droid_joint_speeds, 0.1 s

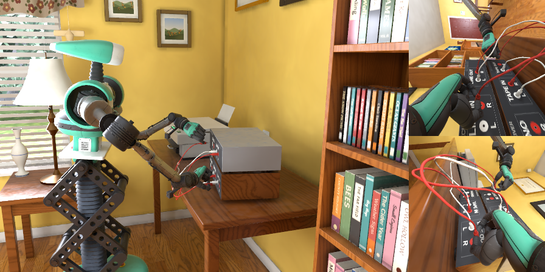R joints 76 62 -116 92 -129 -33 154, 530 -186 830, 77 29 -57, 0 89 45, 2, tips 18 34 106, 18 57 108, 7 45 62, -10 43 56, -22 41 51. L joints 21 22 -23 116 48 -52 -71, 531 32 964, 77 -15 -62, 1 98 -22, 1, tips 17 -34 107, 19 -57 108, 7 -45 64, -11 -43 57, -22 -42 51. Torso joints 275. Base. Camera 315 -1656 1380, 12 97 -22, 99 -12 0

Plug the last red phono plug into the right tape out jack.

[-0.03, -0.18, -0.01, -0.23, -0.03, -0.08, 0.07, 1.00, 0.000, 0.000, 0.000, 0.000, 0.000, 0.000, 0.000, 0.000, 0.000, 0.000, 0.000, 0.000, 0.000, 0.000, 0.000, 0.10, -0.03, -0.03, -0.17, 0.13, -0.03, -0.04, 1.00, 0.000, 0.000, 0.000, 0.000, 0.000, 0.000, 0.000, 0.000, 0.000, 0.000, 0.000, 0.000, 0.000, 0.000, 0.000, 0.000, 0.000, 0.000, 0.00]
